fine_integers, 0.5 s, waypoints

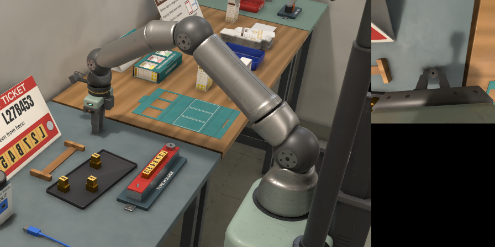R 662 -118 15, 0 0 -100, 6 -100 0, 23. Camera -136 1318 1006, 29 -81 -50, -92 -39 10
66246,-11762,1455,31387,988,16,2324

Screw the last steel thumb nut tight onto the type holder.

64542,-10315,8455,31144,4029,32,52
